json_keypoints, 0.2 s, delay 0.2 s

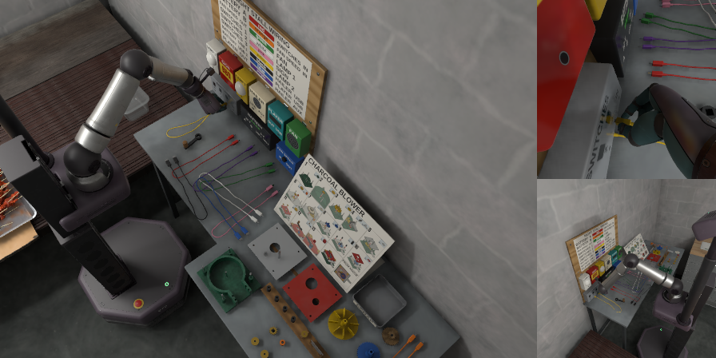R 674 118 53, 62 20 -76, -12 -93 -34, 0, tips 15 38 123, 16 58 125, 7 45 63, -10 43 56, -22 42 51. Base. Camera 27 -1000 1634, 32 39 -87, 79 -61 1
{"arm": {"points": [600.1, 94.1, 144.4, 675.4, 127.5, 56.5, 673.0, 108.9, 49.6], "thumb": [14.9, 37.9, 123.3], "index": [15.8, 58.1, 125.2], "middle": [6.7, 44.8, 62.6], "ring": [-9.7, 43.2, 55.6], "little": [-21.9, 41.9, 50.8]}, "base": [0.0, 0.0, 0.000]}

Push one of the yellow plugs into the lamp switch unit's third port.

{"arm": {"points": [609.3, 96.0, 144.6, 685.3, 129.4, 57.4, 682.9, 110.8, 50.4], "thumb": [21.5, 65.7, 110.0], "index": [22.8, 27.3, 109.1], "ring": [-9.8, 43.4, 55.5], "little": [-21.5, 41.7, 51.0]}, "base": [0.0, -0.1, 0.000]}
